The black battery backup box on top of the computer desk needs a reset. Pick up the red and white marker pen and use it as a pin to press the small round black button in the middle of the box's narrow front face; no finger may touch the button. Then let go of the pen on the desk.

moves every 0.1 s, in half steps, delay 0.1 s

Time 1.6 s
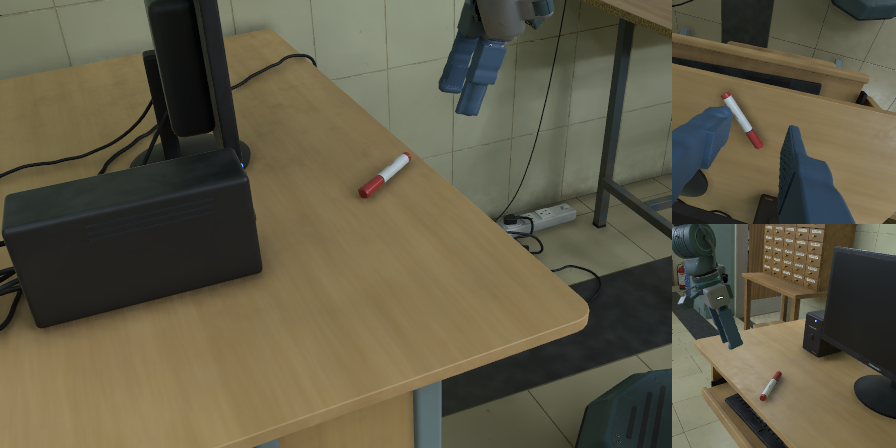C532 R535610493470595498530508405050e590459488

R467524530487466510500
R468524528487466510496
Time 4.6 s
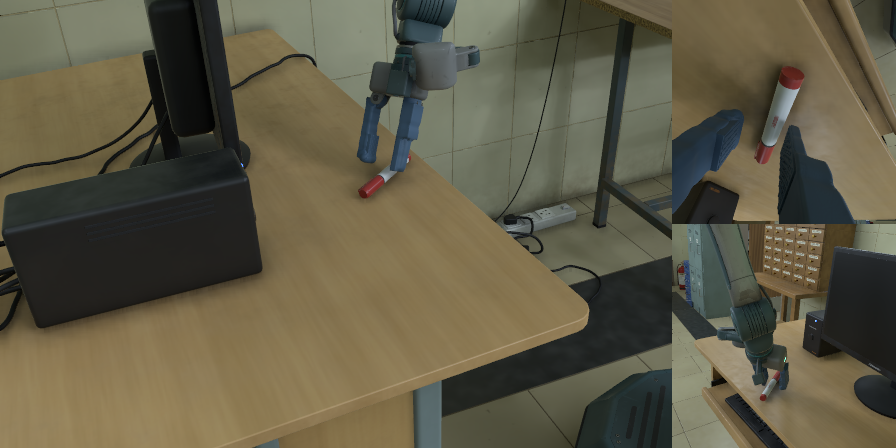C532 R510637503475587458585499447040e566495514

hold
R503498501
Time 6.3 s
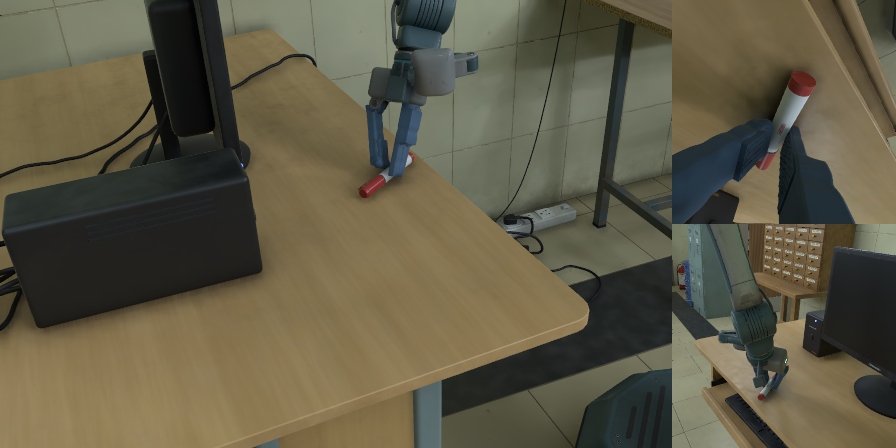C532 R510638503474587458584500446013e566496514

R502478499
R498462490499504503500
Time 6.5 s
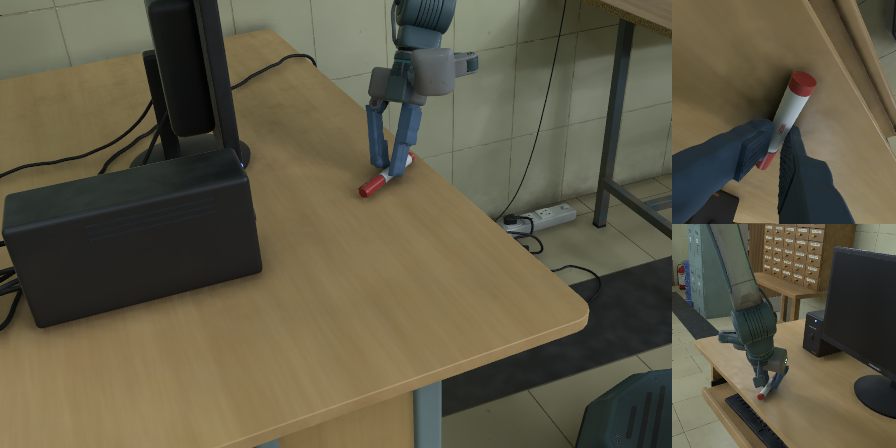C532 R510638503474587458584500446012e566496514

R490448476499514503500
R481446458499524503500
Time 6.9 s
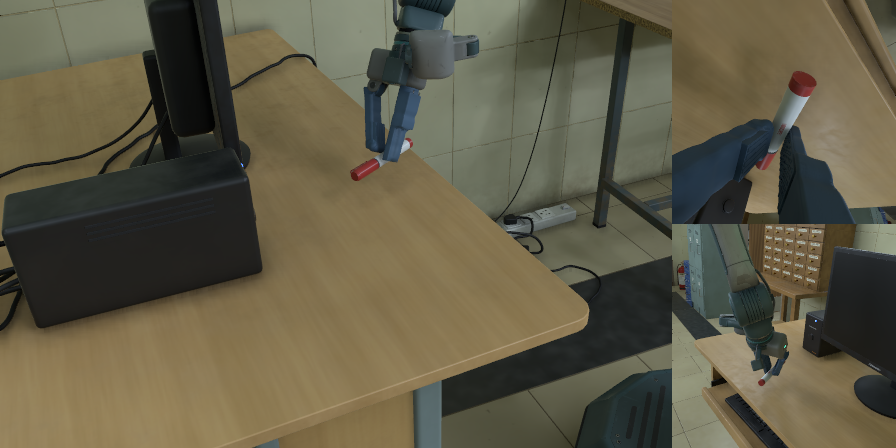C532 R507629498469587461579501438012e569488509

R462488427499538503500
R464490424501538502500
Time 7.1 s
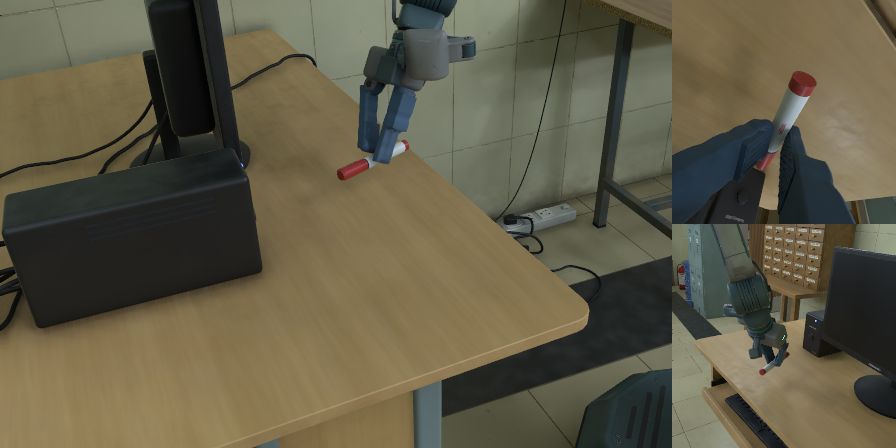C532 R503626491463586464570500429012e568486503

R465490423501540502500
R467490427501538502500
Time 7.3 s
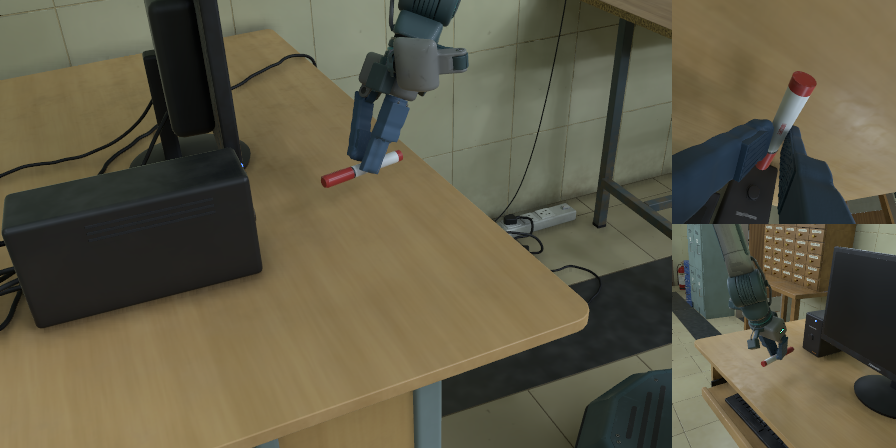C532 R499626482458586470559501419012e567485495

R467492433500534500500
R474492446498528501500
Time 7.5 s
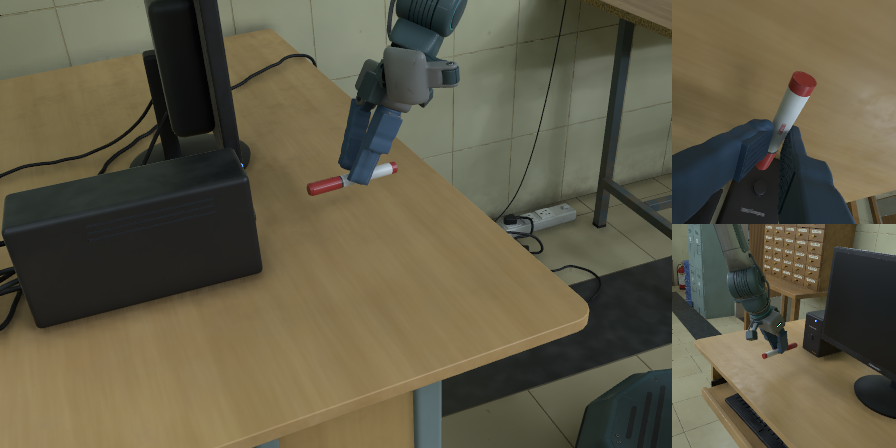C532 R495625474454586477547501412012e567484486

R483494464498520501500
R492494480498510501500
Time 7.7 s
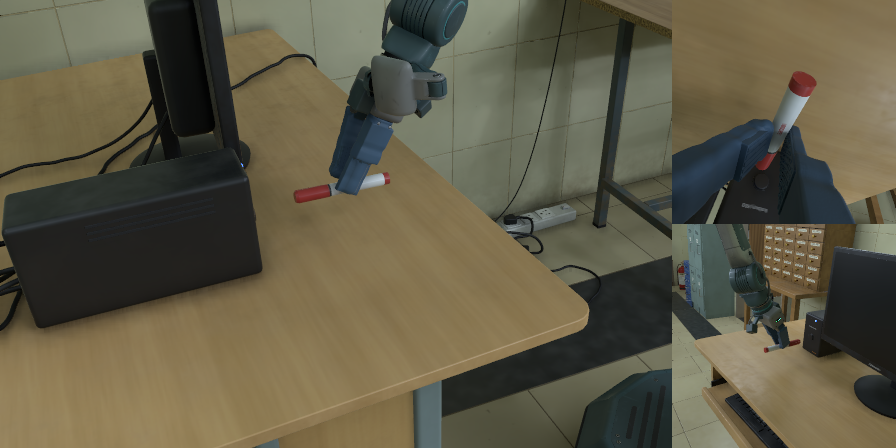C532 R492625468452586482537501407012e567484480

R500496494498504501500
hold
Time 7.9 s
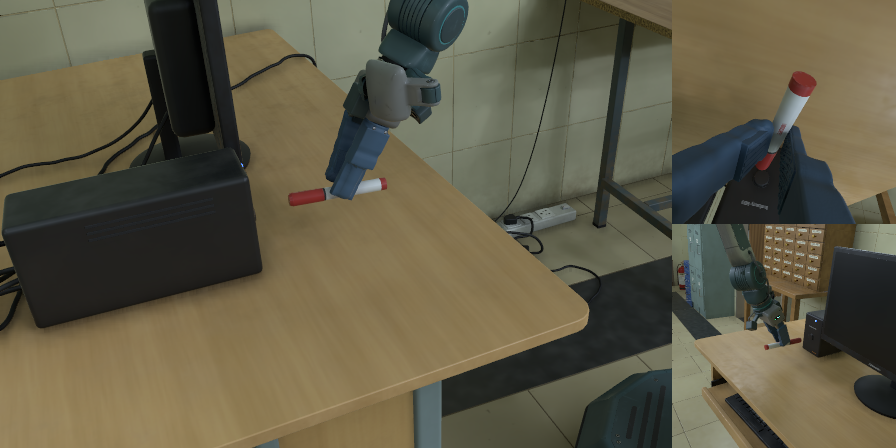C532 R490624466452586483533500406012e567485478

hold
hold
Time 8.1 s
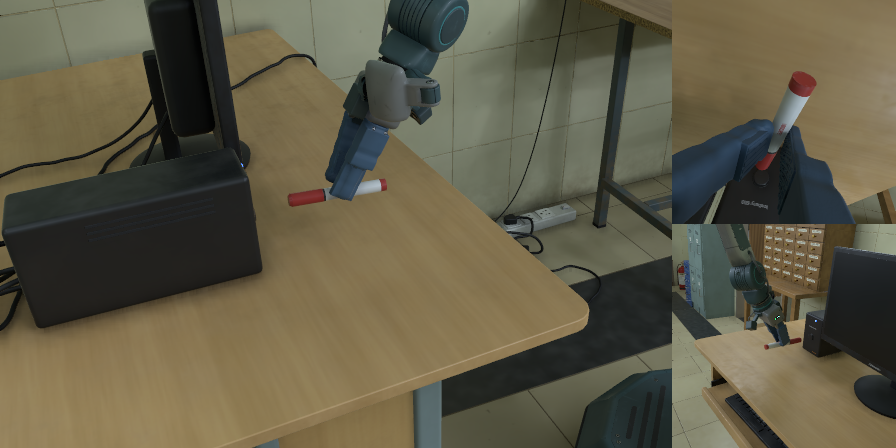C532 R490624466451586483532500405012e567485478

R496498495
R488498492
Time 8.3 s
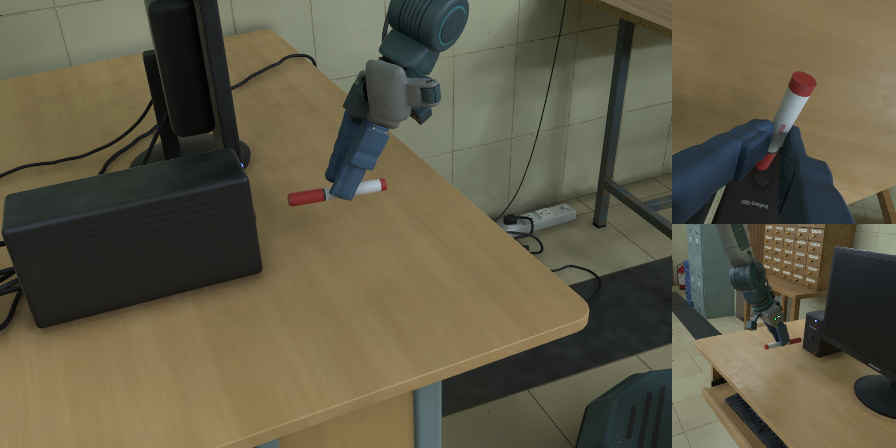C532 R490624465451586483532500405012e567485478

R477500485500498500500
R469500480
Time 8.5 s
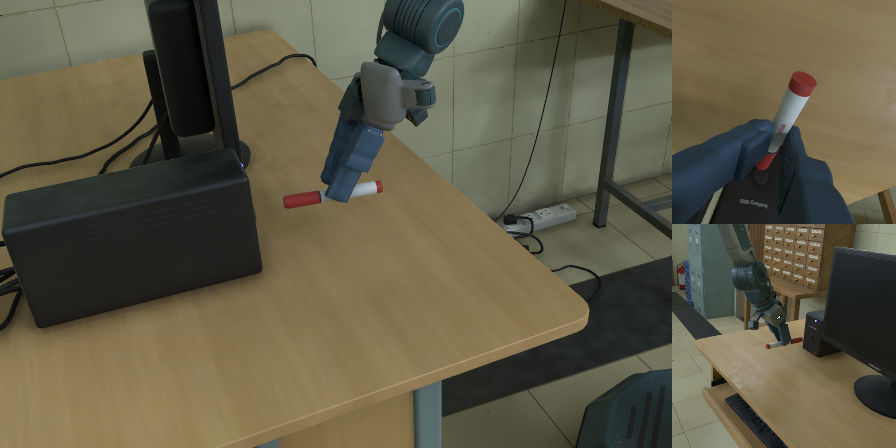C532 R488624464451586483533500405012e566485477

R468500478
R472498483
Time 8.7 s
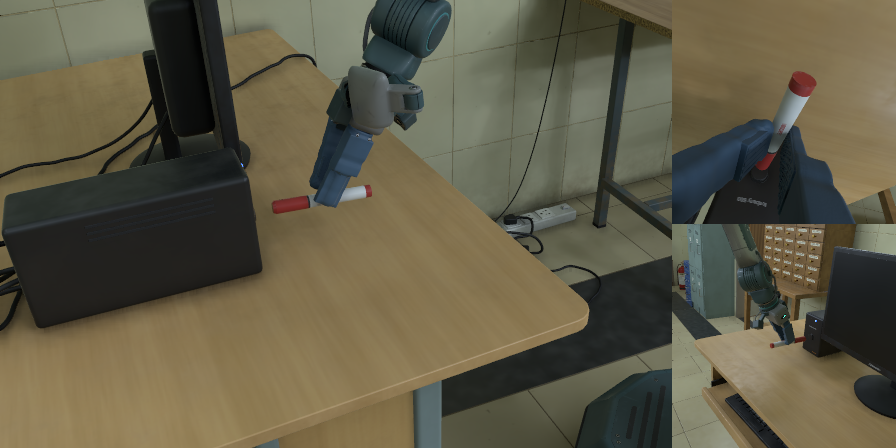C532 R484625462452586483533500406012e565487476

R479496489
R485496495
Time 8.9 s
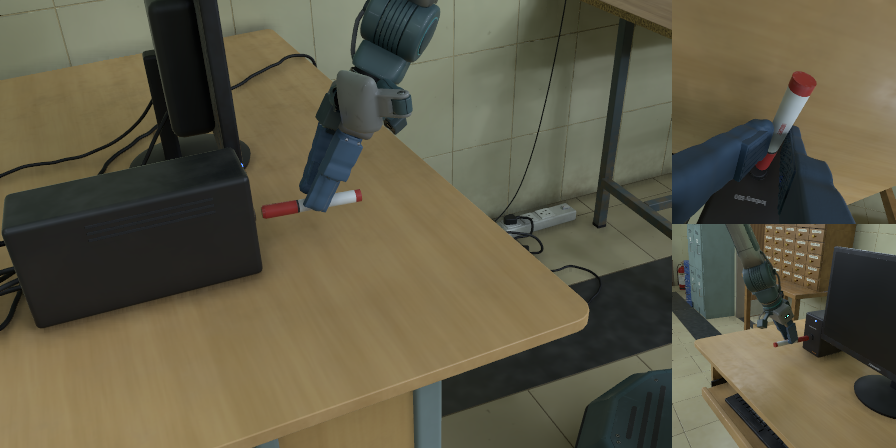C532 R481625460451586483533500406012e564489475

R490496497
R492496497500498500500
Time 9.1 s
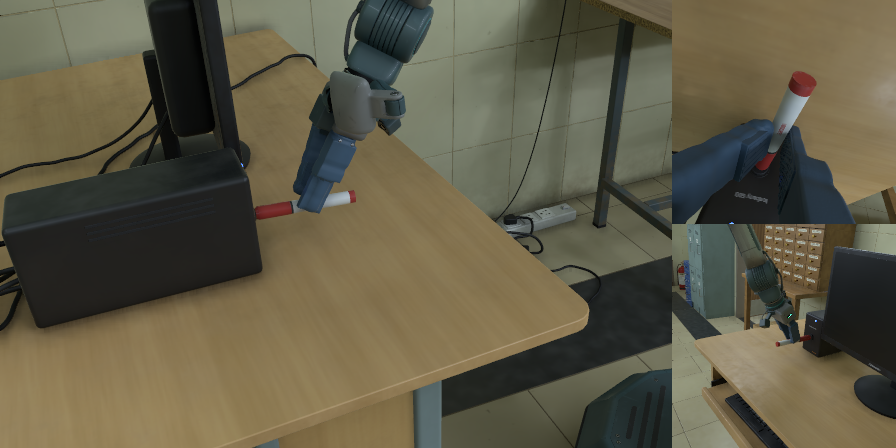C532 R479625460451586483533500406012e564490474

hold
hold
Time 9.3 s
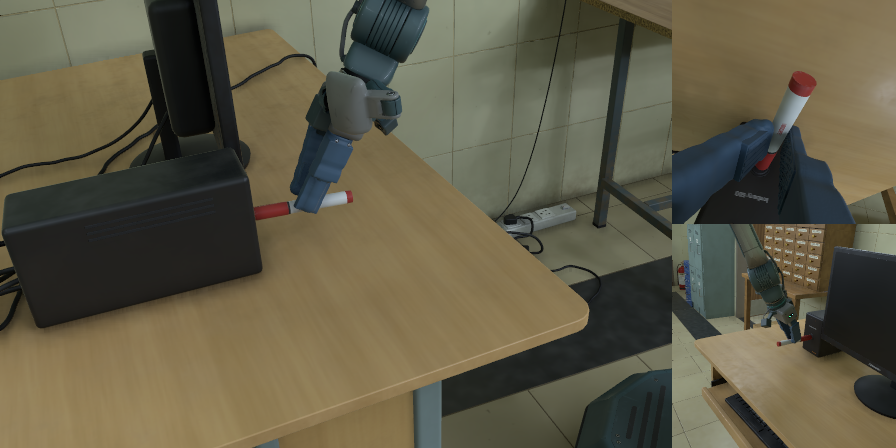C532 R478625460452586483534500406012e563490474

hold
R510496503
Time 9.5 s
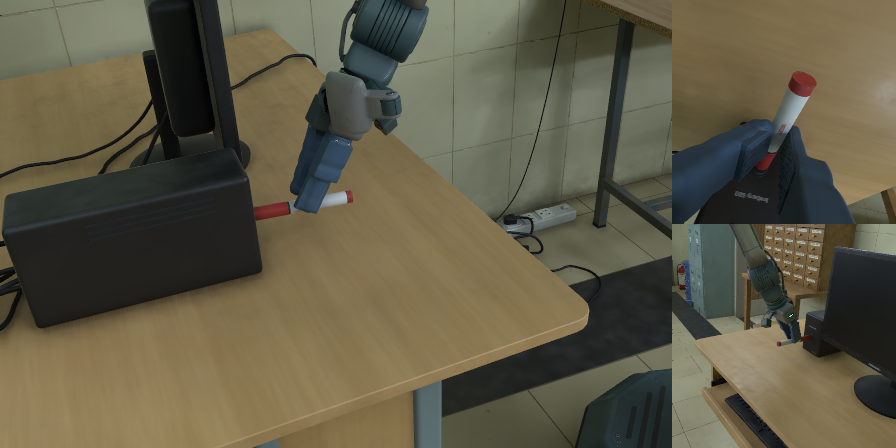C532 R478625460452586483534500406012e563490474

R523498508
R543500515
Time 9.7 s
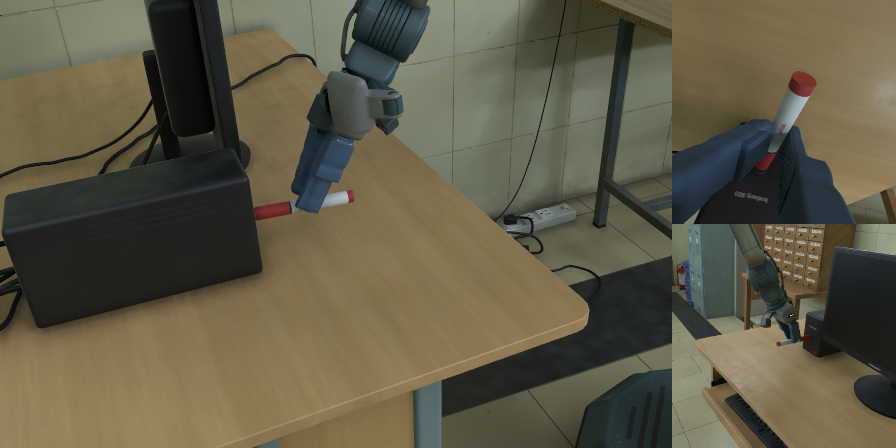C532 R479625460452586482534500406012e564490474

R556508521
R549528520502500499500
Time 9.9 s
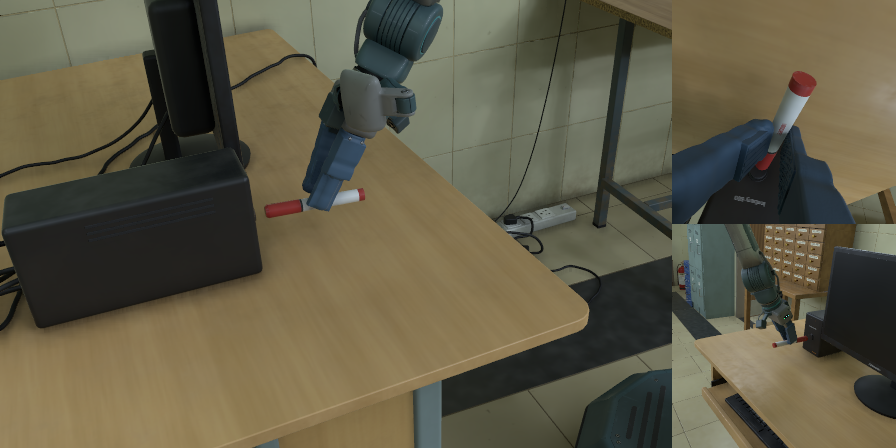C532 R484625462452586482534500406012e564488475

R533548513503500497500
R517552506502500495500
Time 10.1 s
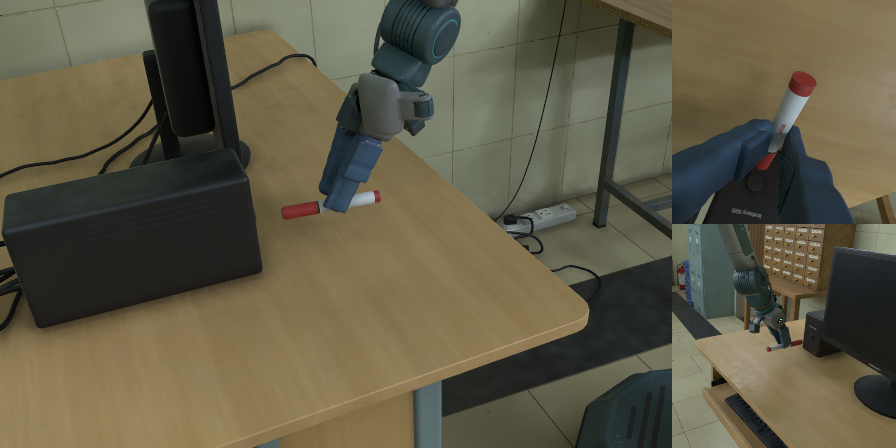C532 R489629463452586483534500406012e564488476

R510542503
R504528500
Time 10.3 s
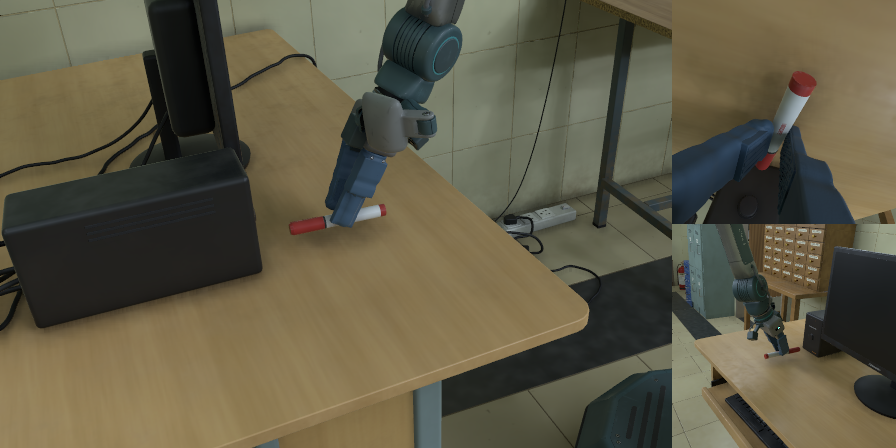C532 R490635464454587483534500406012e562492476

R504518500
hold
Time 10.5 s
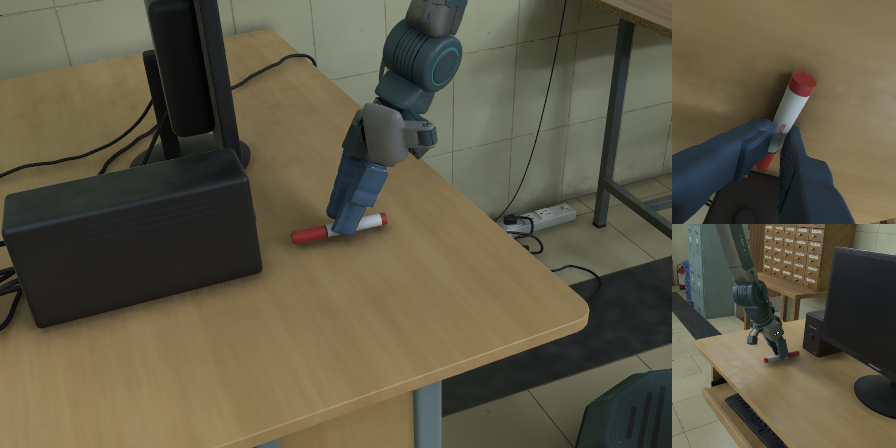C532 R490638464454587483534500406012e561495476

hold
R503498501
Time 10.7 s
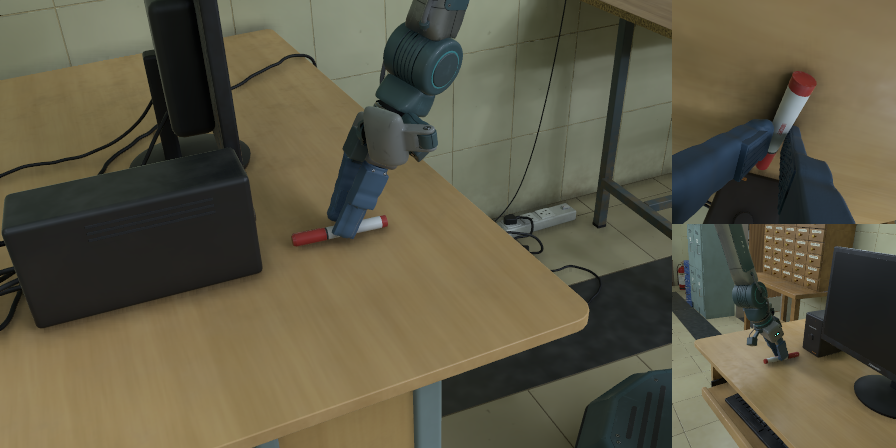C532 R490639464454587483534500406012e560496476

hold
R503498501500502500528
hold
R503498501500500500500
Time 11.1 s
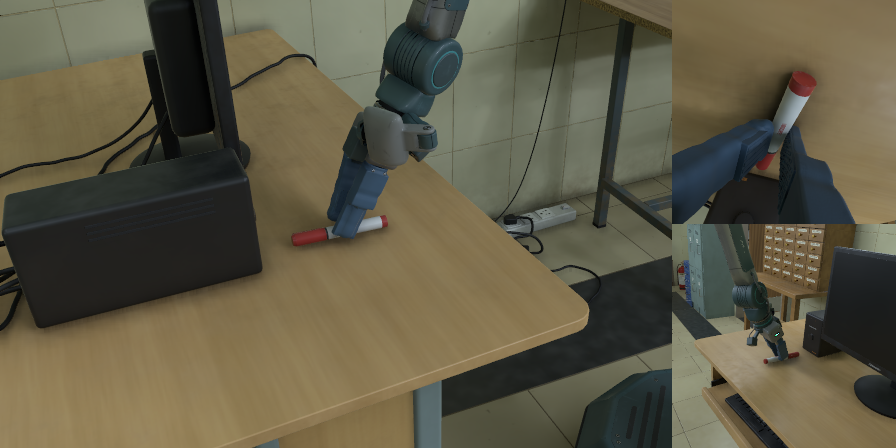C532 R490639464454587483534500406013e560496476

hold
R504494499
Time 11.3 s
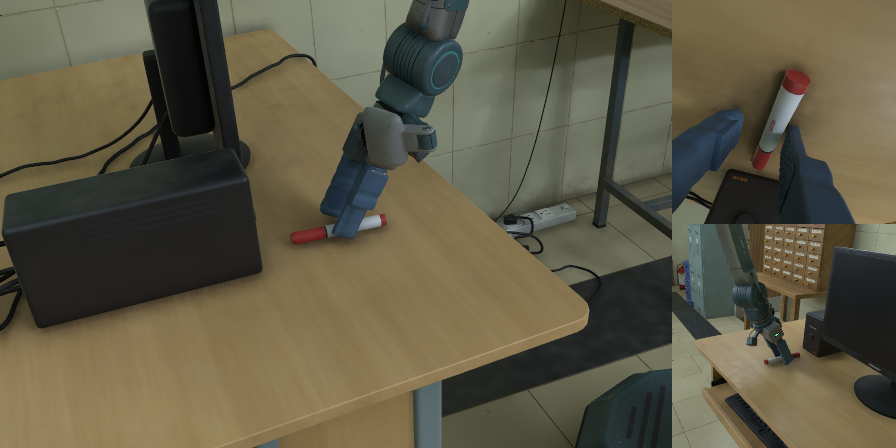C532 R490639464454587484533500406041e560496476

R506486498
R508472499500500500518
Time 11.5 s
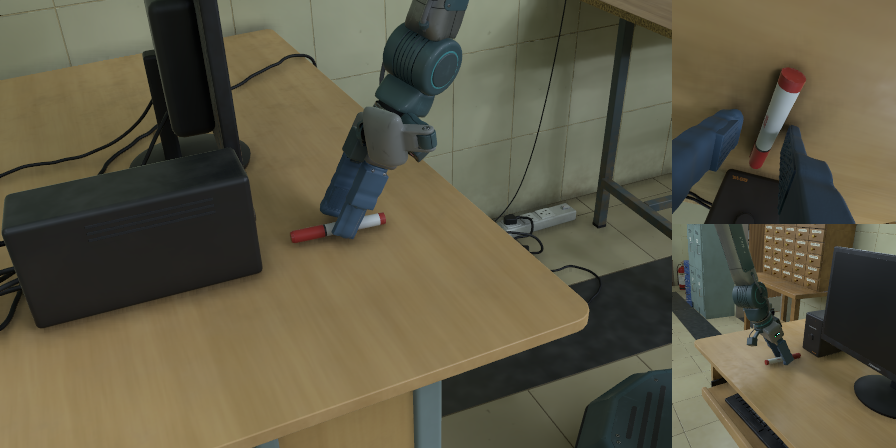C532 R490639464454587483534500406041e560496476

R520448503
R531428507500500500540
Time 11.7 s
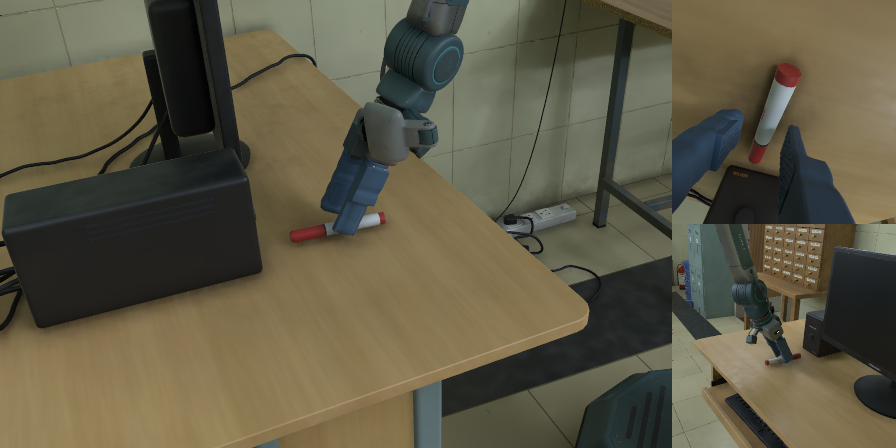C532 R491636464454587484534500406041e562494476

R541422512500500500536
R542428514500500500521
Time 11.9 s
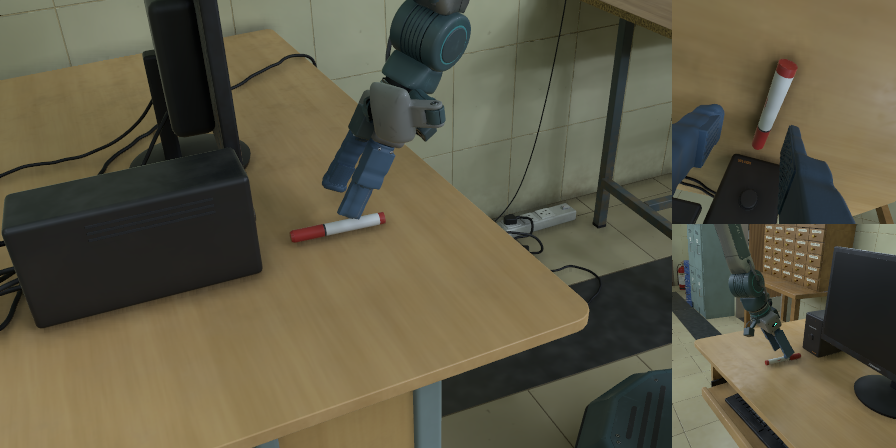C532 R493629464454587484533500406070e565487476

R532446511
R522466506
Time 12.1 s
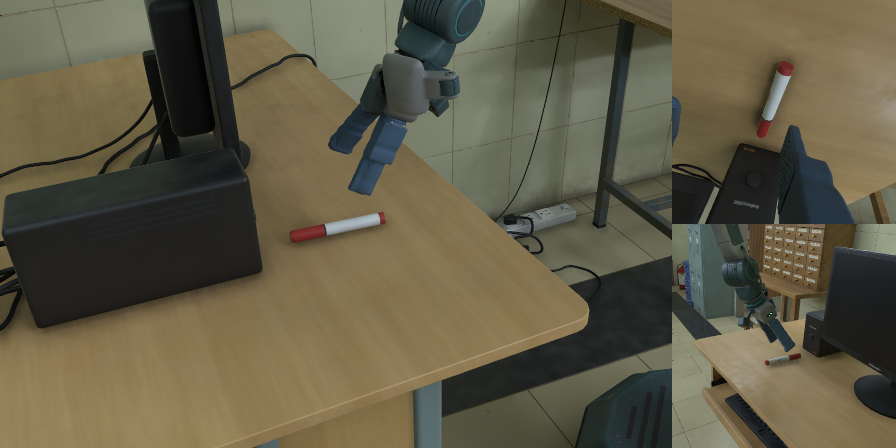C532 R498621466454587484533500406090e570479477

R512484502
hold
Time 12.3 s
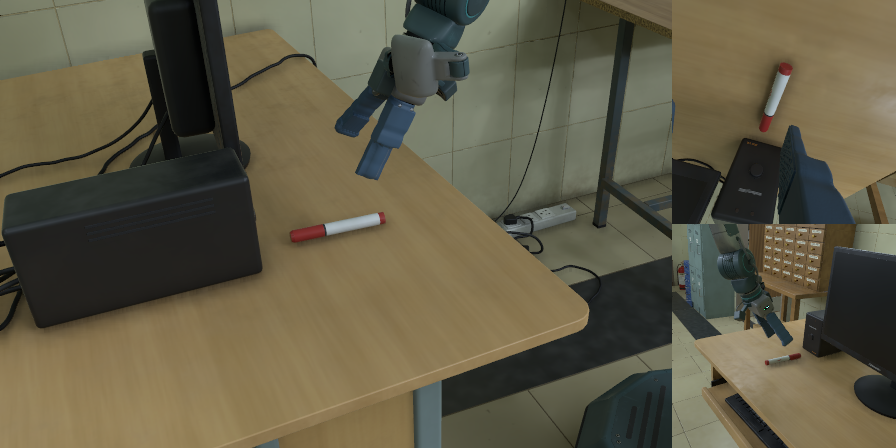C532 R500617466454587484533500406090e573476478

hold
hold
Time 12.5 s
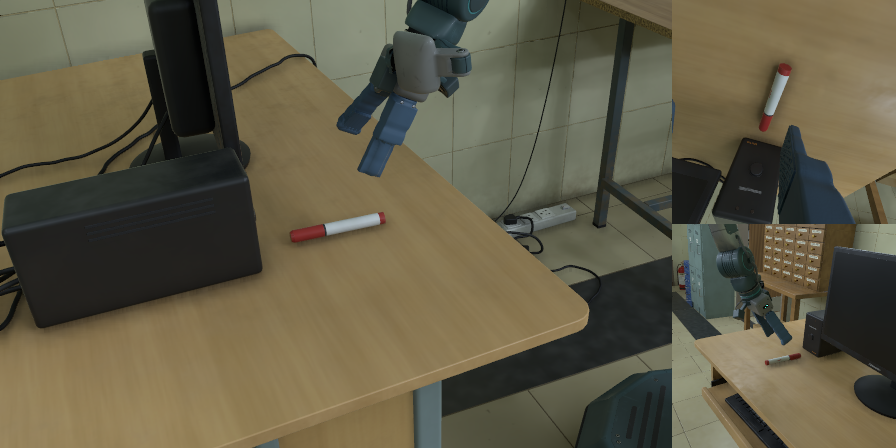C532 R500617466454587484533500406090e573475478

hold
hold
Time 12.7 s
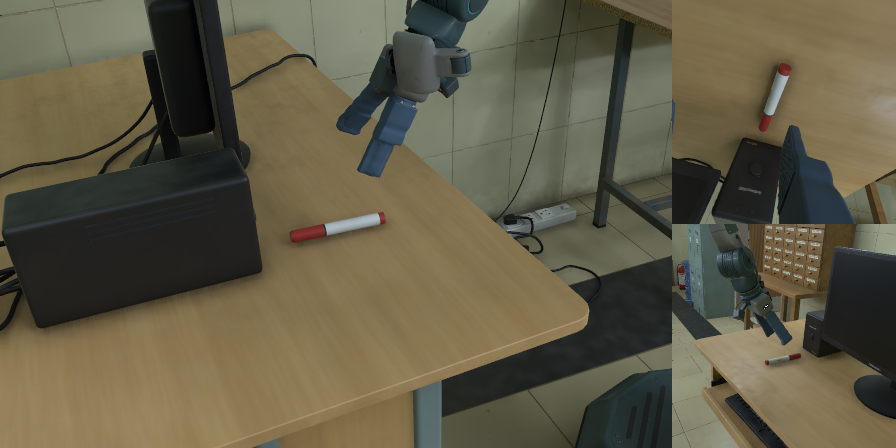C532 R500617466454587484533500406090e573475478

hold
hold
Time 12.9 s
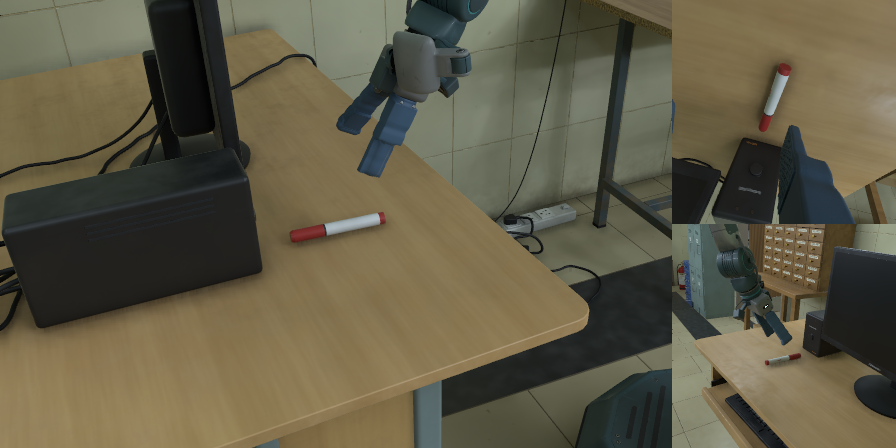C532 R500617466454587484533500406090e573475478

hold
hold
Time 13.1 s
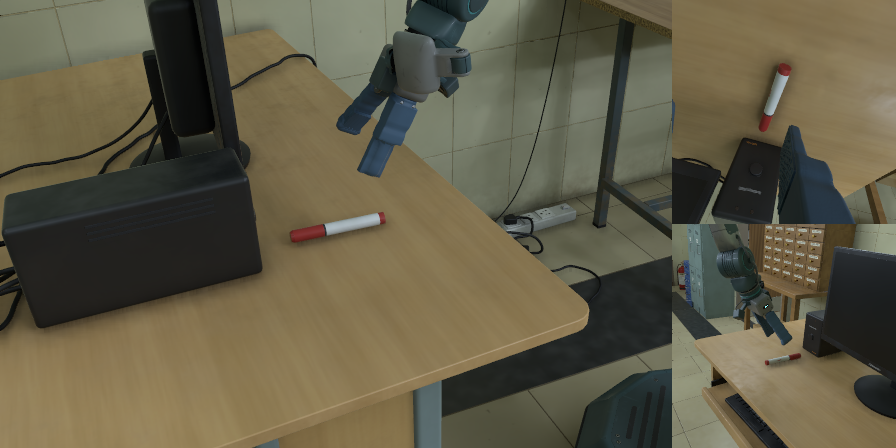C532 R500617466454587484533500406090e573475478

hold
hold
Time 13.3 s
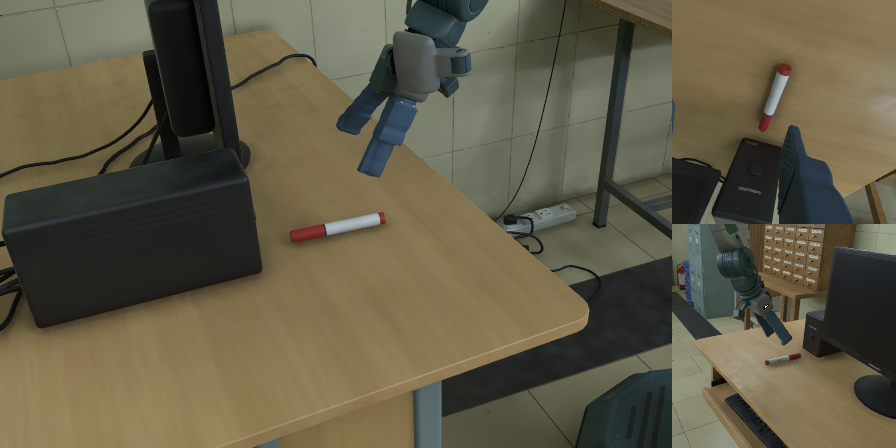C532 R500617466454587484533500406090e573475478

done
